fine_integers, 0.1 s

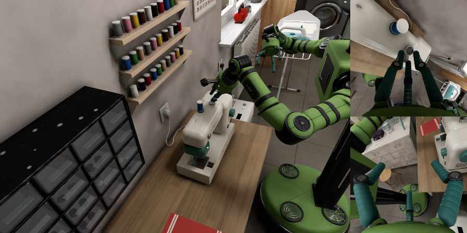R 354 -62 374, -6 91 -41, 99 11 10, 102. L 581 203 346, 45 -31 -84, 70 -46 55, 24. Camera 427 1023 913, 31 -71 -63, -94 -32 -11
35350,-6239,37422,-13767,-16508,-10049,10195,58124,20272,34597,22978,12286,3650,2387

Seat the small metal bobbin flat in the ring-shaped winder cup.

35329,-6197,37438,-13767,-16513,-10054,10197,57943,18489,34097,22969,12257,3612,2085
